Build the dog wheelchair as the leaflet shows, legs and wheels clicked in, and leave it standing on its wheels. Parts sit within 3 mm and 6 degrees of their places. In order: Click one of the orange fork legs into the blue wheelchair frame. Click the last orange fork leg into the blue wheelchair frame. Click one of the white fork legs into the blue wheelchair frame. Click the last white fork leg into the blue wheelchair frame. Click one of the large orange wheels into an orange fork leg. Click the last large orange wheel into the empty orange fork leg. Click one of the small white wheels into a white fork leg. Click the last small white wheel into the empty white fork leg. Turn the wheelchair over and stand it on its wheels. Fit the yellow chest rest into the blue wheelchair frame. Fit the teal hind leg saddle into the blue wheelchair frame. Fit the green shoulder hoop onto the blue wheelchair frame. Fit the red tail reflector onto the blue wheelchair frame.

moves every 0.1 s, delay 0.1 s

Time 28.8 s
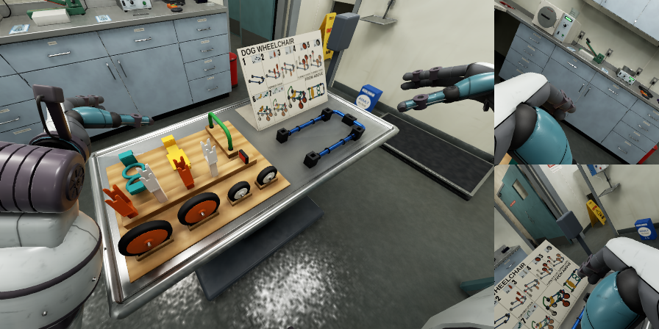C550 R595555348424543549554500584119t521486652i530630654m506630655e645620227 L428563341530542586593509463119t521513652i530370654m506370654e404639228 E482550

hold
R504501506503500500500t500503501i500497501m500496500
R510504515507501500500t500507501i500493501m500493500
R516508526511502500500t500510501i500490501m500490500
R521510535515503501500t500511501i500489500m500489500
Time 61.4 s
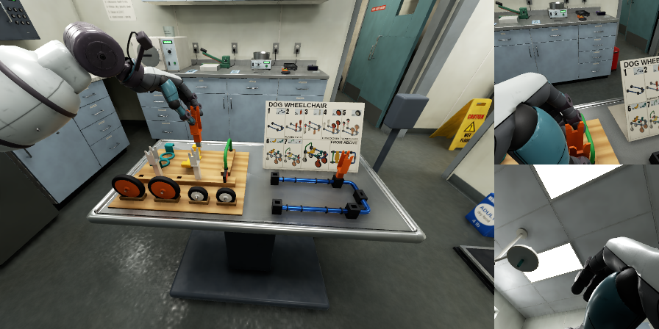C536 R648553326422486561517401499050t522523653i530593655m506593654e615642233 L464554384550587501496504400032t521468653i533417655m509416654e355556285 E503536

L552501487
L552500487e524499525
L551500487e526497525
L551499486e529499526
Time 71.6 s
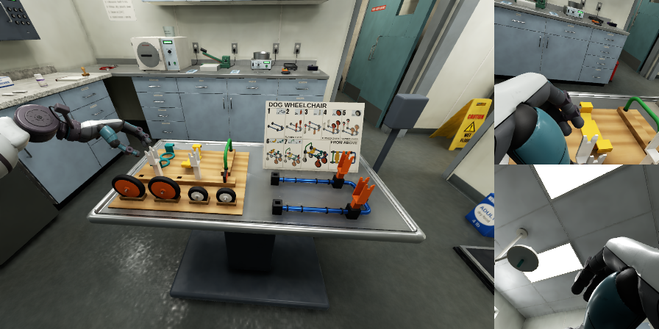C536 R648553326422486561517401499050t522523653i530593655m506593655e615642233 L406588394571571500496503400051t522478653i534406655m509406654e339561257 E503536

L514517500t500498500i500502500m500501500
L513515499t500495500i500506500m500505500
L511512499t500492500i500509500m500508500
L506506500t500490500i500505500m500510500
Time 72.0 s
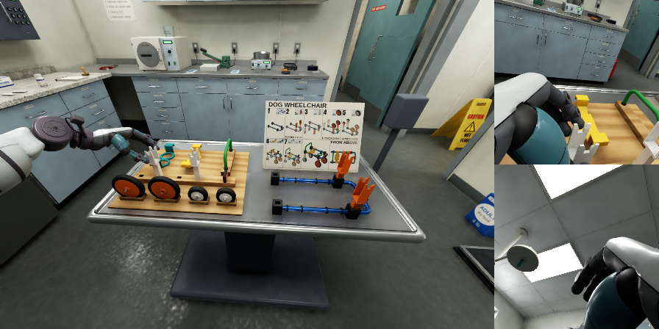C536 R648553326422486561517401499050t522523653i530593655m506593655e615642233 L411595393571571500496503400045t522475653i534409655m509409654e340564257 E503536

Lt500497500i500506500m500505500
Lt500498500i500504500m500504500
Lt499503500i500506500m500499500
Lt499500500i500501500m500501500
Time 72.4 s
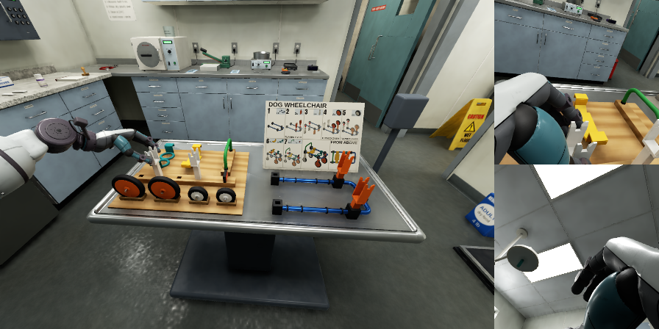C536 R648553326422486561517401499050t522523653i530593655m506593655e615642233 L412596393571571500496503400034t522470653i534416655m509416654e340565258 E503536

Lt500495499i499502499m500502499
Lt501489498i499503499m500505499
Lt502487498i499504499
Lt501489498i499505499m500504499
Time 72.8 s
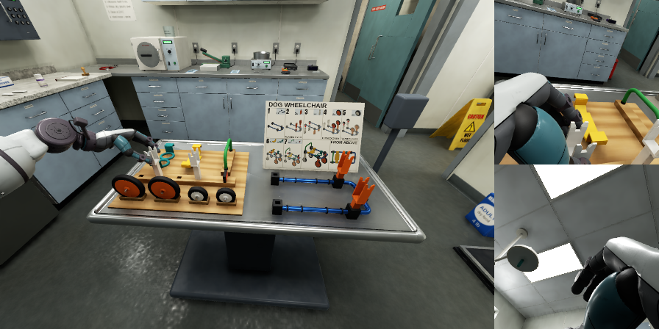C536 R648553326422486561517401499050t522523653i530593655m506593655e615642233 L412596393571571500496503400032t521469653i534417655m509416654e340565258 E503536

L500494500t501489498i499507499m499506498
L500484500
L502474500
L505469500
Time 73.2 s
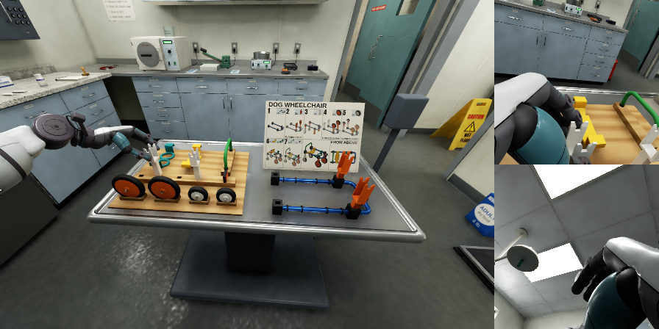C536 R648553326422486561517401499050t522523653i530593655m506593655e615642233 L412592393571571500496504400031t521469653i533417655m509417654e340564258 E503536

L510465500e500489504
L516458500e502488509
L522454499e503488511
L525451499
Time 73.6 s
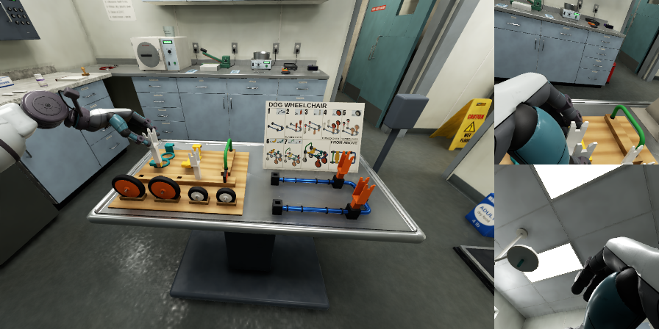C536 R648553326422486561517401499050t522523653i530593655m506593655e615642233 L418575393571571500496504400031t521469653i533417655m509417654e341560260 E503536

L528453500
L533457500
L540466500
L547475500e513493524
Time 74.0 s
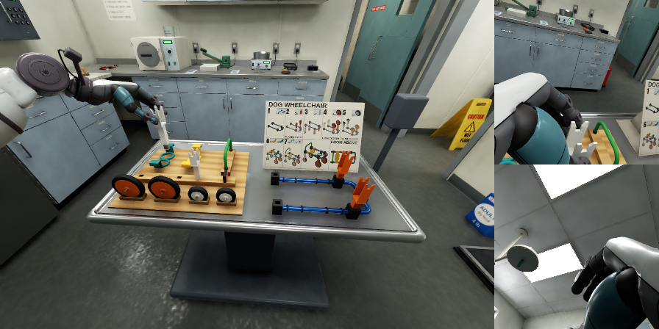C536 R648553326422486561517401499050t522523653i530593655m506593654e615642233 L431556393571571500497504400031t521469653i533417655m509417654e343556267 E503536

L552485500e514495524
L554493500e516498525
L555499499
L555500499
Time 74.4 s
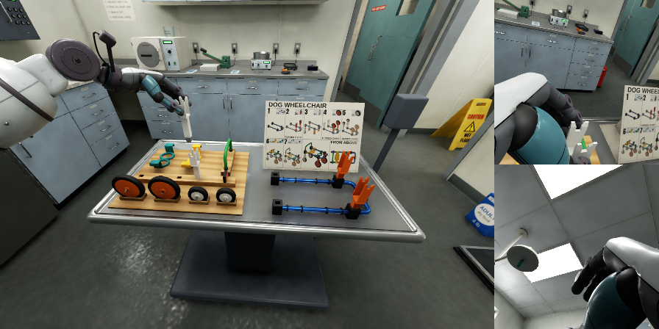C536 R648553326422486561517401499050t522523653i530593655m506593655e615642233 L453550393571571500496503400031t521469653i533417655m509417654e349554277 E503536

L555500500
L555500500e523499528
L555502499
L555505499
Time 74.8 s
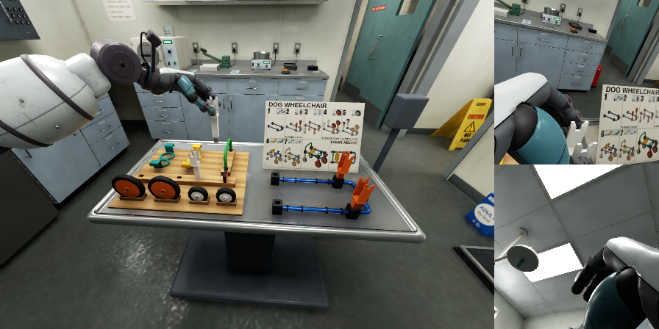C536 R648553326422486561517401499050t522523653i530593655m506593655e615642233 L477550393571571500496504400031t521469653i533417655m509417654e359555289 E503536

L553511499
L551518500e526506523
L548525500
L545529499
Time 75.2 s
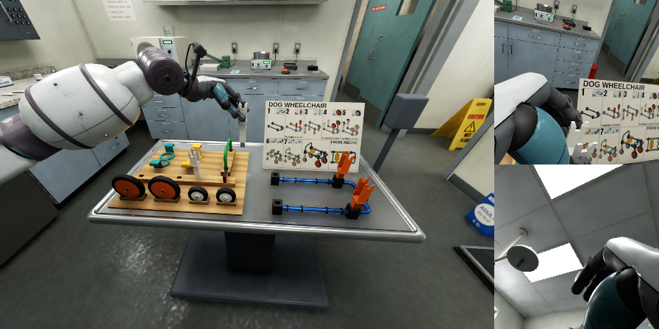C536 R648553326422486561517401499050t522523653i530593655m506593655e615642233 L500556393571571500496504400031t521469653i533417655m509417654e370557300 E503536

L543535499500499500500
L542536499e526518515
L541535499e526517514
L538533500e526518512
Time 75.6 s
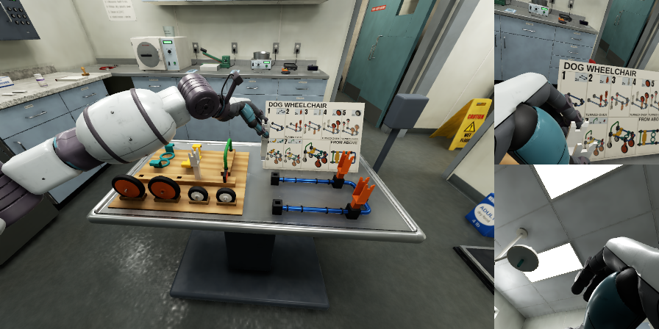C536 R648553326422486561517401499050t522523653i530593655m506593655e615642233 L519571392571571500497503400031t521469653i533417655m509417654e382564308 E503536

L529531500
L516526500
L506519499
L502508499
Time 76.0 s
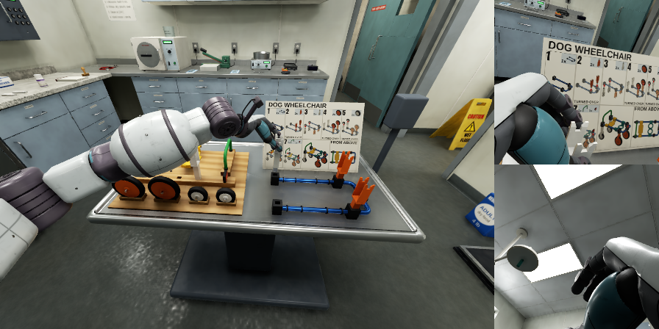C536 R648553326422486561517401499050t522523653i530593655m506593655e615642233 L529584392571571500497503400031t521469653i533417655m509417654e390572311 E503536

hold
hold
hold
L499503502500501499500
L499505503
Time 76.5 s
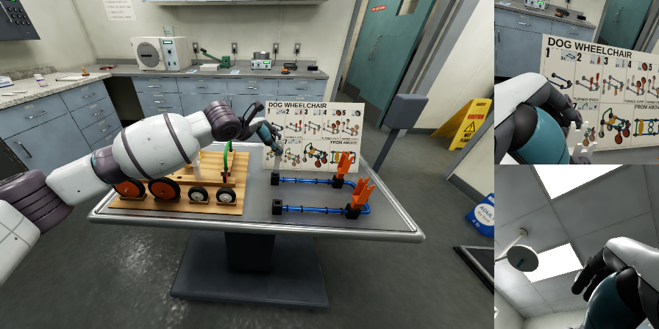C536 R648553326422486561517401499050t522523653i530593655m506593655e615642233 L530585392571570500497504400031t521469653i533417655m509417654e391573311 E503536

L499507502499500499500
L500508501
L501509500
L501508500
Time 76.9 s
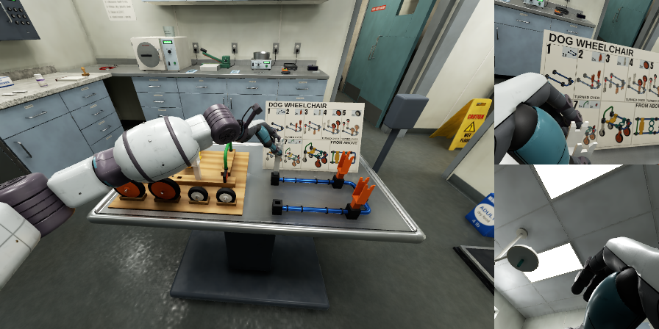C536 R648553326422486561517401499050t522523653i530593655m506593655e615642233 L530587393572569499496503400031t521469653i533417655m509417654e391575311 E503536

L500505500
hold
hold
hold
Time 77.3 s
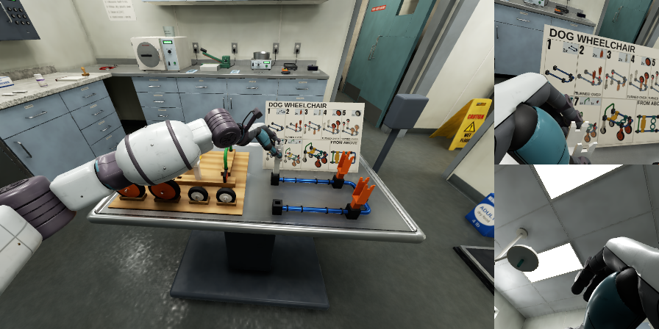C536 R648553326422486561517401499050t522523653i530593655m506593655e615642233 L530590393572569499496503400031t521469653i533417655m509417654e391577310 E503536

L500504500t501477493i499512496m500511496e499499500
L500509500t504461486i498521493m499519493e498501499
L500513500500501500500t505451479i497526490m499523490
L500514500m499523490
L500518500500501500500t505451479i496526491m499524490
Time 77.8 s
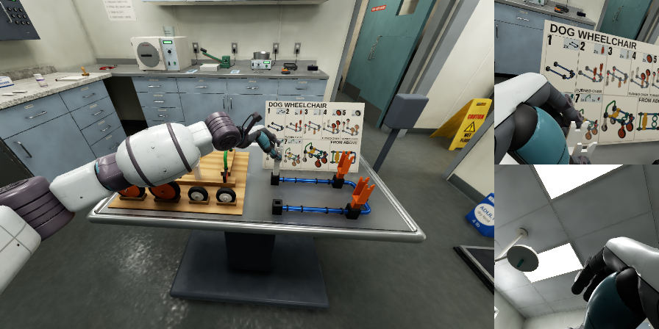C536 R648553326422486561517401499050t522523653i530593655m506593655e615642233 L530592393572569499496503400029t522467653i534418655m509418654e391577310 E503536

L500523500500502500500
L501523501499501501500t504453480i497525491m498523490
Lt503456481m498522491
Lt502457483i497524492m497521492
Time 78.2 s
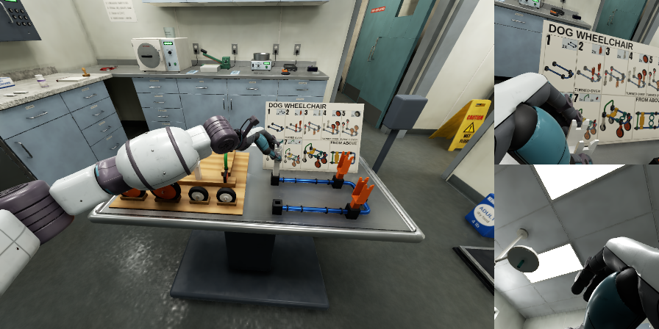C536 R648553326422486561517401499050t522523653i530593655m506593655e615642234 L530593394573568499494505400029t524467653i534417655m510418654e390579310 E503536

Lt502459483i496523492m497520492
L502521501t501468490i496517495m498515495
L502516501498500501500t500489498i499506499m500506499
L501510501499500501500t500501500i500501500m501500500
L501505500i501500500
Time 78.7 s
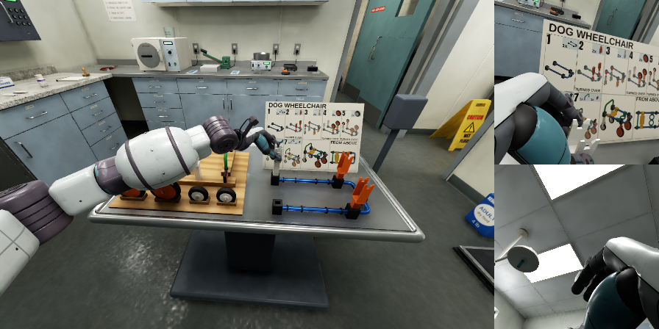C536 R648553326422486561517401499050t522523653i530593655m506593655e615642233 L529594393573568498493505400030t526468653i535417655m510417654e390579310 E503536

L501499499500499500500
hold
Lt499500500i500498500m500498500
Lt499504499i499494499m500494499
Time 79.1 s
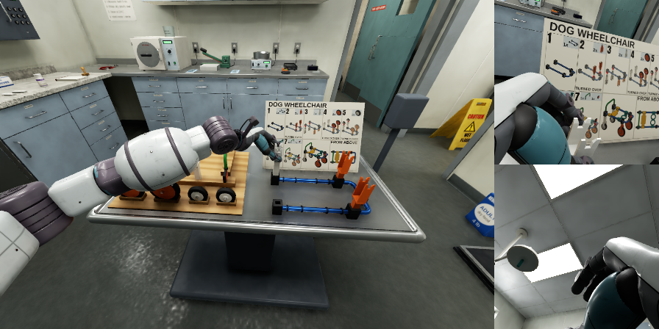C536 R648553326422486561517401499050t522523653i530593655m506593655e615642233 L529594393573568499494505400033t525470653i536416655m511416654e389579308 E503536

L501499500t497507499i499491499m499490499
Lt497506500i498494500m499493500
Lt497503501m499497501
Li499501500m499501501
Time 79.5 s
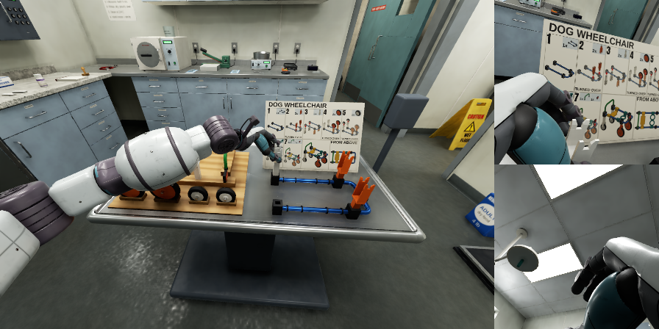C536 R648553326422486561517401499050t522523653i530593655m506593655e615642233 L529593393573568499494505400049t522477653i534408655m510407654e390579309 E503536

L498499500t499502501i500498500m499498501
L492491501t500502500i500498500e492490499
L483481501m500498500
L469475500
L458474499
